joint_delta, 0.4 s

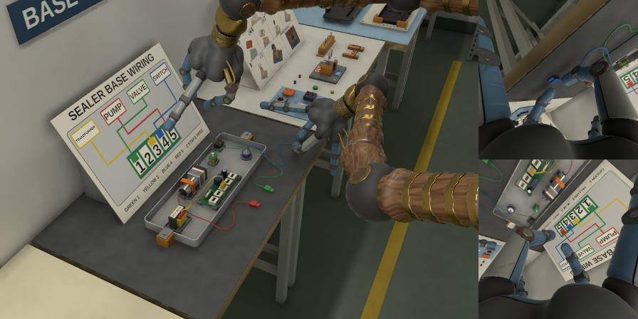R joints 24 81 -82 83 62 -84 56, 870 -62 245, 38 1 -93, 93 2 38, 23, tips 0 -21 179, 146 0 158, 0 21 179, -146 0 158. L joints -21 51 -68 64 6 -87 -3, 706 -294 11, 64 10 -77, -15 99 0, 24, tips 0 22 162, 144 0 159, 0 -22 162, -146 0 158. Torso joints 405. Base. Camera 321 750 873, 37 -67 -64, -88 -48 -1

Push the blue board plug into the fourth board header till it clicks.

R500500500500500500500501t500500500i500500500m500500500r500500500 L495495500483496516505494t500498499i500500500m500503499r501500501 B500500500
